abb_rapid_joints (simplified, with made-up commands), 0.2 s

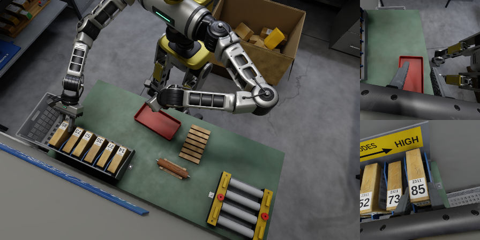R joints 58 21 -64 68 -144 48 30, 672 -90 101, 70 23 -68, 32 -95 1, 32. L joints 90 71 -94 126 -67 57 -44, 344 143 210, -1 -61 -79, -100 3 0, 46. Torso joints 440. Base. Camera 608 490 987, -32 -23 -92, -66 75 4
T_ROB_R: MoveAbsJ [58.0,20.9,-63.8,68.4,-144.5,47.6,30.2], v10, fine, tool0;
T_ROB_R: g_MoveTo 32.0;
T_ROB_L: MoveAbsJ [90.1,70.6,-94.2,126.1,-67.1,57.1,-44.3], v10, fine, tool0;
T_ROB_L: g_MoveTo 46.0;
Set_torso [440.0];
Set_base [0.0,0.0,0.0];

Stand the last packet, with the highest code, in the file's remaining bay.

T_ROB_R: MoveAbsJ [56.7,20.4,-63.9,66.9,-145.2,45.4,30.3], v80, fine, tool0;
T_ROB_R: g_MoveTo 27.0;
Set_base [0.0,0.1,0.0];
